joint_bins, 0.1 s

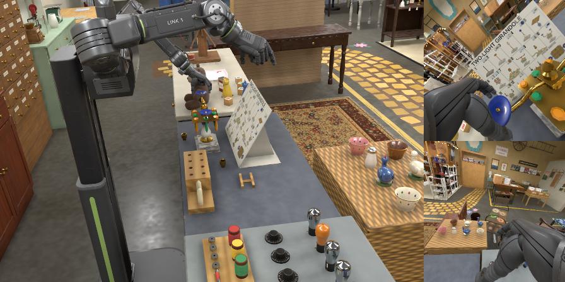R joints 3 113 9 111 101 -49 64, 502 -359 624, 21 44 -87, 90 -44 0, 53, tips 12 -5 104, 12 84 105, 5 37 62, -8 34 55, -18 33 50. L joints 1 98 -50 109 14 -13 82, 373 471 242, 0 0 -100, -100 0 0, 69, tips 12 2 104, 20 -80 105, 5 -80 105, -8 -33 54, -18 -34 49. Torso joints 921. Base. Camera 286 -1462 961, 6 89 -46, 99 -10 -7

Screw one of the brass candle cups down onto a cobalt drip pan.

128 128 128 128 128 128 128 167 128 128 128 128 128 128 128 128 128 128 128 128 128 128 128 128 135 130 136 132 126 129 219 128 128 128 128 128 128 128 128 128 128 128 128 128 128 128 128 128 128 128
